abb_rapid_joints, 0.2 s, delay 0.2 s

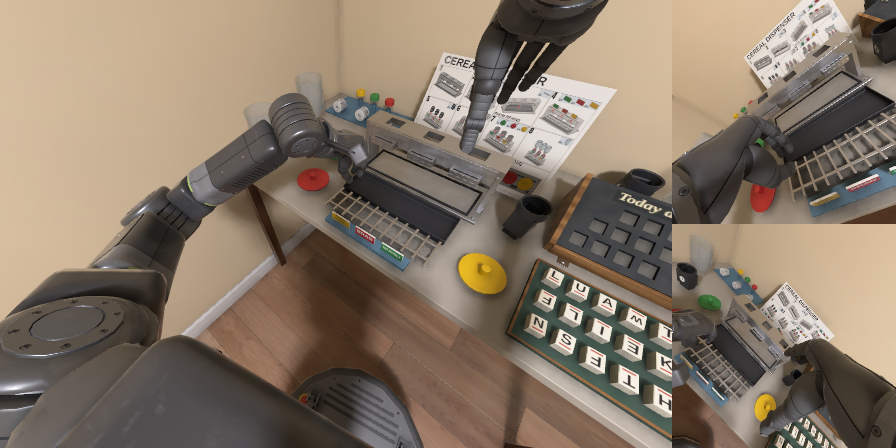R joints 124 16 -79 99 -96 100 -98, 437 13 383, 0 0 -100, 100 0 0, 96, tips 15 -12 123, 21 106 124, 4 106 125, -13 107 122, -28 104 102. L joints 54 47 -38 119 45 -83 37, 514 204 163, 14 -3 -99, -97 21 -14, 12, tips 15 -33 124, 24 -61 126, 6 -61 126, -10 -40 66, -22 -39 60. Torso joints 244. Base. Head 26 48. Camera 105 36 545, 54 29 -79, 43 -90 -4
T_ROB_R: MoveAbsJ [124.3,16.2,-78.9,99.3,-96.0,100.0,-98.1], vmax, fine, tool0;
T_ROB_R: g_MoveTo 96.0;
T_ROB_R: Set_thumb [14.9,-12.0,123.1];
T_ROB_R: Set_index [21.1,105.7,124.2];
T_ROB_R: Set_middle [3.9,106.3,125.3];
T_ROB_R: Set_ring [-12.6,106.7,121.6];
T_ROB_R: Set_little [-28.2,104.4,102.2];
T_ROB_L: MoveAbsJ [54.2,47.4,-38.1,119.1,45.1,-83.1,37.3], vmax, fine, tool0;
T_ROB_L: g_MoveTo 12.4;
T_ROB_L: Set_thumb [15.1,-33.3,124.3];
T_ROB_L: Set_index [24.1,-60.7,125.8];
T_ROB_L: Set_middle [6.5,-60.8,125.5];
T_ROB_L: Set_ring [-9.7,-40.0,66.3];
T_ROB_L: Set_little [-21.5,-39.0,59.7];
Set_torso [244.0];
Set_base [0.0,0.0,0.0];
Set_head [25.7,47.7];

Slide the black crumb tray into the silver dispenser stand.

T_ROB_R: MoveAbsJ [124.3,16.1,-78.9,99.3,-96.0,100.0,-98.1], vmax, fine, tool0;
T_ROB_L: MoveAbsJ [52.8,35.4,-46.4,108.4,34.0,-78.0,37.2], vmax, fine, tool0;
T_ROB_L: g_MoveTo 12.3;
T_ROB_L: Set_thumb [15.2,-33.3,124.4];
T_ROB_L: Set_middle [6.5,-61.0,125.6];
T_ROB_L: Set_ring [-9.7,-40.0,66.4];
T_ROB_L: Set_little [-20.5,-39.1,59.7];
